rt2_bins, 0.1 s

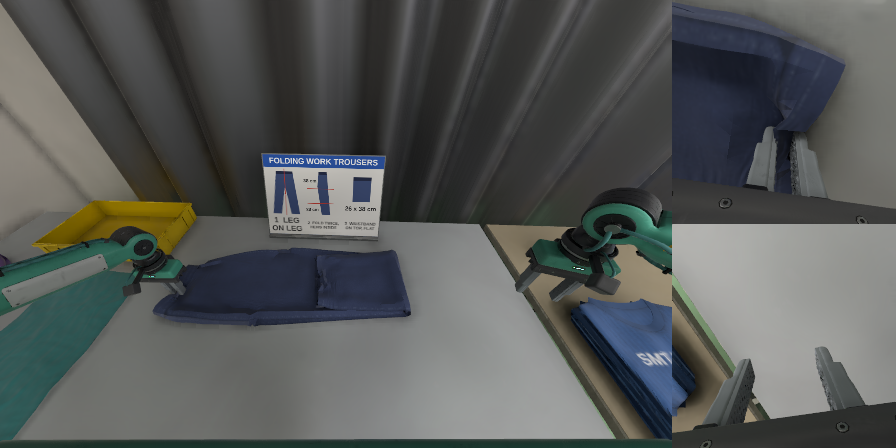R 402 -435 199, 0 0 -100, 32 95 0, 55. L 514 481 18, -1 -5 -100, 5 100 -5, 13. Base. Head 0 42. Camera 136 0 631, 74 0 -67, 0 -100 0

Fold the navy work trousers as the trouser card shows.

0 128 128 128 128 128 128 127 128 128 128 128 128 128 240 128 128 128 128 128
